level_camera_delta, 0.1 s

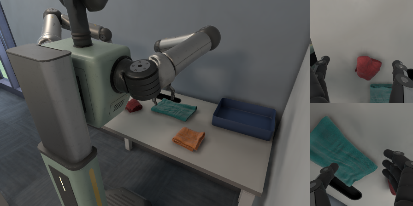R 41 607 1041, 2 100 -1, -94 2 -34, 92, tips 0 -58 145, 23 53 146, 0 52 146, -23 53 146. L -274 571 1174, 0 100 0, 58 0 81, 126, tips 0 76 145, 23 -103 129, 0 -74 147, -23 -100 132. Base. Camera 726, -1 52 85, 100 1 0

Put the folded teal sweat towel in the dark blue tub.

R498515529500528499487t500508500i500495500m500495500r500495500 L500500500t500500500i500500500m500500499r500496496 B500500500
